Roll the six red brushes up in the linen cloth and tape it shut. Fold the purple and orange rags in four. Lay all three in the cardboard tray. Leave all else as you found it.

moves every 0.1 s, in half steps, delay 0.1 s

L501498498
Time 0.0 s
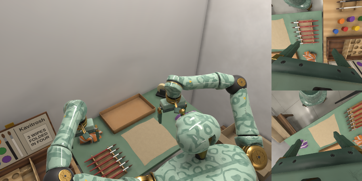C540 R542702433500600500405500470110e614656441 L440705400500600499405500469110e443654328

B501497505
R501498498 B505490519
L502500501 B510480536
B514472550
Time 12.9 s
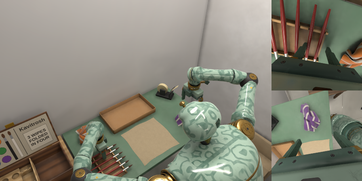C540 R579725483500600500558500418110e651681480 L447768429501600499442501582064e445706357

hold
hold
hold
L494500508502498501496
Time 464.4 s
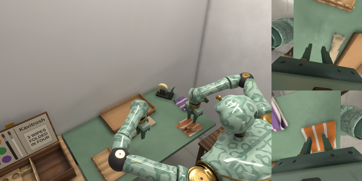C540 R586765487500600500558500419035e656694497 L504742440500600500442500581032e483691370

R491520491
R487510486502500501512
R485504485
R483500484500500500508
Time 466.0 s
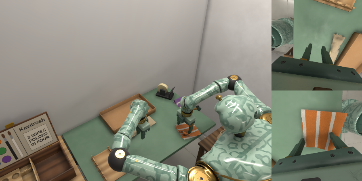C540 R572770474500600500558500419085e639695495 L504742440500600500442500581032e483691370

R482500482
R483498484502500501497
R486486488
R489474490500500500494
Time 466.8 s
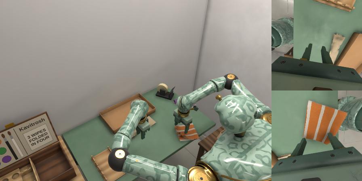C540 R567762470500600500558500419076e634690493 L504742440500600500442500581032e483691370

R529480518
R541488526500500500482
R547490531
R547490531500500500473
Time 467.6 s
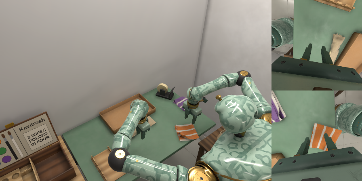C540 R583757481499600500558501418050e654688496 L504742440500600500442500581032e483691370

hold
hold
R498506487500514500500
R492514476500528500497
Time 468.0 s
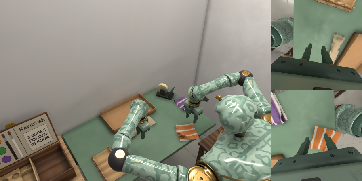C540 R584757481500600500557500418050e653688496 L504742440500600500442500581032e483691370

R491516470500532500500
R492516471500532500500
R494516472500534500500
R492518471500534500497
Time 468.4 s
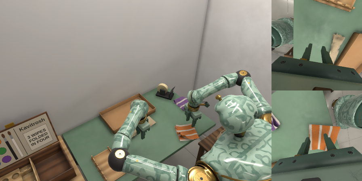C540 R582761475500600500535500406047e649687496 L504742440500600500442500581032e483691370

R493518474500530500500
R494518477500526500500
R497516485499516502500
R499518493499506502500
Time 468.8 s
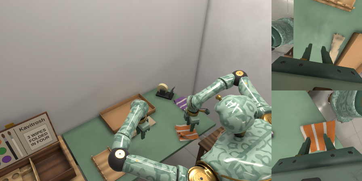C540 R580765470500600501514501401044e645688495 L504742440500600500442500581032e483691370

R499520497
R501520498
R500518500
R500518500
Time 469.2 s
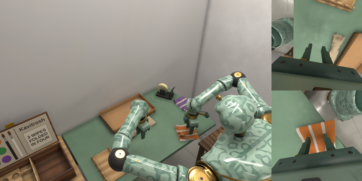C540 R580769470499600500513500401044e644691496 L504742440500600500442500581032e483691370

hold
R501502498
hold
hold
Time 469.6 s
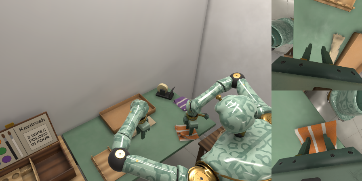C540 R580771470499600500513500401044e644692496 L504742440500600500442500581032e483691370

hold
R501502498
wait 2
R502504505498494499500 L523504508506506489497
R502504510498486499500 L545508517510512481496
R502502513500484500500 L554510522510514476500
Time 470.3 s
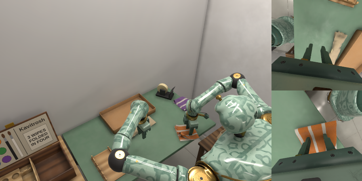C540 R580771471500600500518500402044e644692496 L509743441508600503446501584028e483693370

R502502513500484500500 L554510522510514476500
R502504513500484500500 L552510521510514476500
R502502513500484500500 L552510521511514474500
R502502514501484498500 L552512521511514474497
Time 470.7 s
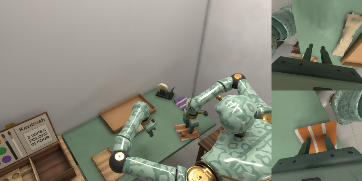C540 R581771473499600499529500404044e646693496 L521746446527596509456504590028e483699372

R502504514502484501500 L552512521510512476500e503526511
R501502512502482501500 L552510521510512476500
R502502513500482500500 L554510522511514474500
R502504513500484500500 L552512521511514474500
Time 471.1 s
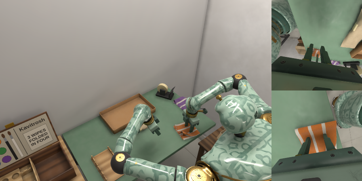C540 R581771476499600500541500409044e647695497 L532748451545588512466504594025e484706375

R502502513500484500500 L553510519511514474500
R502502513501484498500 L553510519510512476497
R502502514500484500500 L552512521510512476500
R502502514500484500500 L552512521511512474500
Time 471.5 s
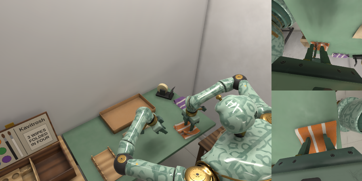C540 R581771478500600500552500414044e648696497 L544751455562577513476502597022e486715379

R502502513502484501500 L551510520510512476500
L530504511507508486500
R501502503500496500500
L502500501
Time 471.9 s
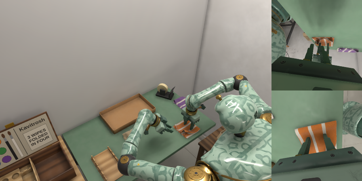C540 R581771480499600500558500418044e649697497 L551752458571569513482500598022e489721382

L500500500
hold
hold
L512506502
L524512506499498497497
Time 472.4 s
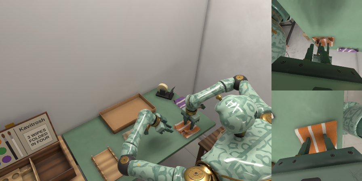C540 R581771480499600500558500419044e649697497 L551753458571569513482500598022e489721382

L529516506
L529514506502498496500
L529514506502496496500
L528514508
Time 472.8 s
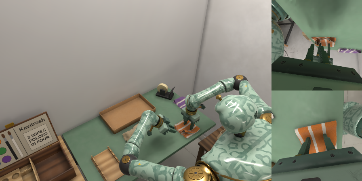C540 R581771480499600500558500419044e649697497 L557756460572567514481500598019e491725384

L528516508499498497500
L526514507502498496496
L527514505502496496500
L527514505
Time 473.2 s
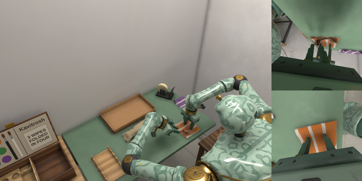C540 R581771480499600500558500419044e649697497 L563759461574566516479500598015e493728386

L529514506501498498500e508508511
Re496494500 L528514508502498496500e509508509
L516508504
hold
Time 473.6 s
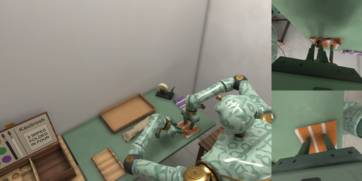C540 R581771480499600500558500419044e649696497 L569763463575564518477500597015e495730388

hold
hold
L502504496500500500497
L503508495500500500496
L504508493
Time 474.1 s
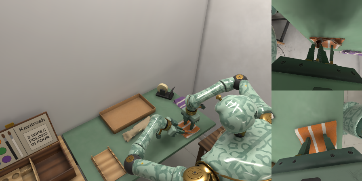C540 R581771480499600500558500419044e649696497 L569763462575564518477500597011e495730387

L503508495
L505508498
L509508500
L511508501
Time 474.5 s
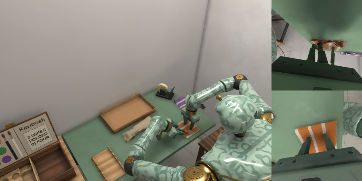C540 R581771480499600500558500419044e649696497 L570765462575564518477499597011e495731387

L508506502
L508506502
L511508501
L511508501
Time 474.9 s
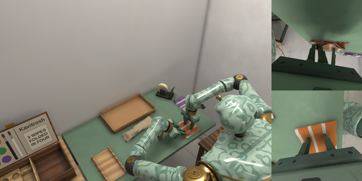C540 R581771480499600500558500419044e649696497 L572767462575564518477499597011e497732388

L508506502
hold
hold
hold
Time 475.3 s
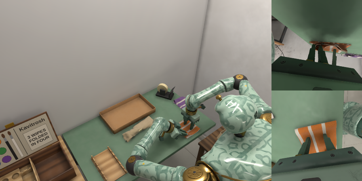C540 R581771480499600500558500419044e649696497 L574768462575564518477500597011e497733389

L500500500500500500496
hold
hold
L503498499500500500504
L503498499500500500495
